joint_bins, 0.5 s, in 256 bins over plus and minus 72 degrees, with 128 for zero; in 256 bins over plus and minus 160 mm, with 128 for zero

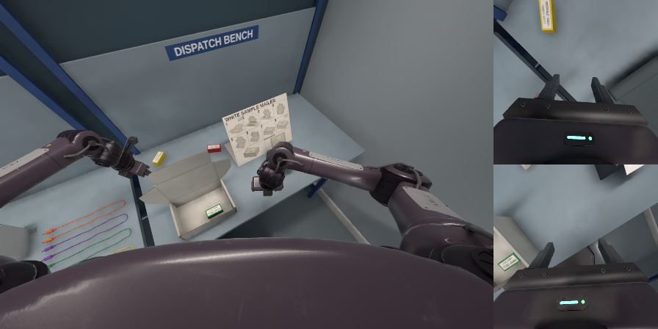R joints 49 33 -78 103 -78 -46 151, 410 -88 130, 21 0 -98, -2 -100 0, 87. L joints 50 72 -69 89 -60 -14 80, 486 429 161, 21 0 -98, -34 -94 -7, 62. Torso joints 945. Base. Camera 126 0 791, 53 -2 -85, -3 -100 0

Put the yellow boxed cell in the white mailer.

128 128 128 128 128 128 128 201 128 128 128 128 128 128 128 145 128 148 132 106
